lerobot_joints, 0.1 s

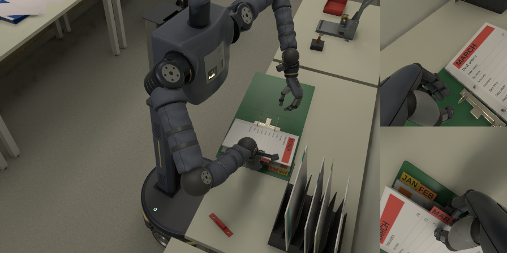R joints 56 32 -105 110 -132 43 -9, 351 40 799, -6 91 -42, 15 -41 -90, 7, tips 16 38 124, 22 61 124, 4 59 125, -13 57 121, -28 58 109. L joints 35 92 -80 127 54 -23 48, 315 303 858, -24 -29 -93, -97 18 19, 16, tips 15 -31 124, 21 -62 125, 4 -62 125, -13 -62 121, -27 -65 109. Torso joints 748. Base. Camera 649 -904 1990, -39 56 -73, 82 58 0
{"right_j1.pos": 55.7, "right_j2.pos": 32.5, "right_j3.pos": -104.5, "right_j4.pos": 109.8, "right_j5.pos": -132.5, "right_j6.pos": 43.3, "right_j7.pos": -9.4, "right_grip.pos": 7, "right_thumb_x.pos": 16.0, "right_thumb_y.pos": 38.1, "right_thumb_z.pos": 123.9, "right_index_x.pos": 22.2, "right_index_y.pos": 60.9, "right_index_z.pos": 123.9, "right_middle_x.pos": 4.4, "right_middle_y.pos": 59.3, "right_middle_z.pos": 125.0, "right_ring_x.pos": -12.8, "right_ring_y.pos": 57.2, "right_ring_z.pos": 121.2, "right_little_x.pos": -27.5, "right_little_y.pos": 58.5, "right_little_z.pos": 109.2, "left_j1.pos": 34.5, "left_j2.pos": 91.9, "left_j3.pos": -80.1, "left_j4.pos": 127.3, "left_j5.pos": 53.6, "left_j6.pos": -23.1, "left_j7.pos": 47.9, "left_grip.pos": 16, "left_thumb_x.pos": 15.1, "left_thumb_y.pos": -31.3, "left_thumb_z.pos": 124.0, "left_index_x.pos": 20.9, "left_index_y.pos": -61.9, "left_index_z.pos": 125.1, "left_middle_x.pos": 4.2, "left_middle_y.pos": -62.1, "left_middle_z.pos": 124.9, "left_ring_x.pos": -12.5, "left_ring_y.pos": -62.2, "left_ring_z.pos": 121.4, "left_little_x.pos": -27.5, "left_little_y.pos": -64.6, "left_little_z.pos": 109.1, "t1.pos": 747.9, "forward.pos": 0.0, "left.pos": 0.0, "turn_left.pos": 0.0}

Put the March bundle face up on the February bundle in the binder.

{"right_j1.pos": 60.8, "right_j2.pos": 25.6, "right_j3.pos": -106.2, "right_j4.pos": 108.0, "right_j5.pos": -126.6, "right_j6.pos": 58.3, "right_j7.pos": -8.2, "right_grip.pos": 7, "right_thumb_x.pos": 16.0, "right_thumb_y.pos": 38.4, "right_thumb_z.pos": 124.0, "right_index_x.pos": 22.2, "right_index_y.pos": 60.7, "right_index_z.pos": 123.8, "right_middle_x.pos": 4.5, "right_middle_y.pos": 59.6, "right_middle_z.pos": 124.9, "right_ring_x.pos": -12.7, "right_ring_y.pos": 57.3, "right_ring_z.pos": 120.2, "right_little_x.pos": -27.5, "right_little_y.pos": 58.4, "right_little_z.pos": 109.1, "left_j1.pos": 36.9, "left_j2.pos": 88.6, "left_j3.pos": -77.3, "left_j4.pos": 128.0, "left_j5.pos": 51.9, "left_j6.pos": -27.8, "left_j7.pos": 53.7, "left_grip.pos": 8, "left_thumb_x.pos": 15.1, "left_thumb_y.pos": -33.3, "left_thumb_z.pos": 124.0, "left_index_x.pos": 20.9, "left_index_y.pos": -60.9, "left_index_z.pos": 125.1, "left_middle_x.pos": 3.2, "left_middle_y.pos": -62.1, "left_middle_z.pos": 124.9, "left_ring_x.pos": -12.5, "left_ring_y.pos": -61.0, "left_ring_z.pos": 121.4, "left_little_x.pos": -27.5, "left_little_y.pos": -62.7, "left_little_z.pos": 109.0, "t1.pos": 747.9, "forward.pos": 0.0, "left.pos": 0.0, "turn_left.pos": 0.0}
